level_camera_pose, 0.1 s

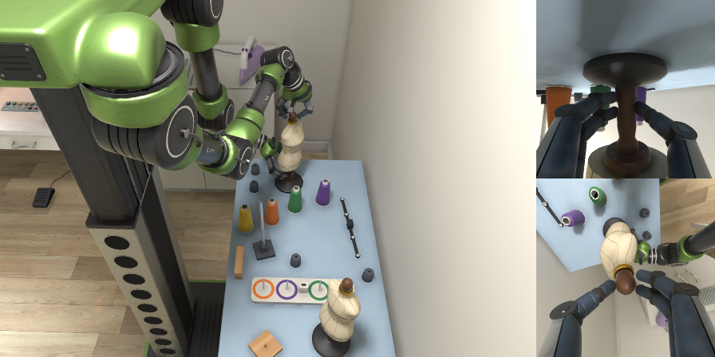R 84 861 1079, -6 96 26, -98 -11 18, 26, tips 0 -22 144, 12 22 146, -12 21 146. L 78 1147 1083, 57 45 -68, 80 -11 59, 19, tips 0 19 145, 12 -19 145, -12 -15 146. Base. Camera 1977, 0 74 68, 100 0 0
R521715520494596526402489518026t500500500i500500500m500500500 L519787521557545432580489559019t500500500i500500500m500500500 B500500500

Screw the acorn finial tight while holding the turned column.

R522715520480596518412490455022t500499501i500496500m500496500 L519787521557545432580488559004t500474488i500520492m500517492
